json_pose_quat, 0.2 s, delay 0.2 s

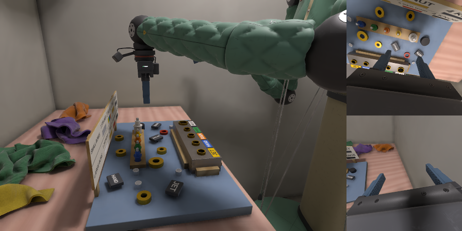R 595 -126 300, 93 -6 -37, 7 -94 34, 110. L 748 303 173, -1 -1 -100, 29 -96 0, 68. Camera 577 941 322, 11 -94 -31, -99 -12 1
{"right": {"position": [0.595, -0.126, 0.300], "rotation": [0.122, 0.818, 0.124, 0.547], "gripper": 0.110}, "left": {"position": [0.748, 0.303, 0.173], "rotation": [0.002, 0.989, 0.147, -0.005], "gripper": 0.068}}

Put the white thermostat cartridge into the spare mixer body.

{"left": {"position": [0.783, 0.288, 0.128], "rotation": [0.001, 0.989, 0.147, -0.002], "gripper": 0.032}}
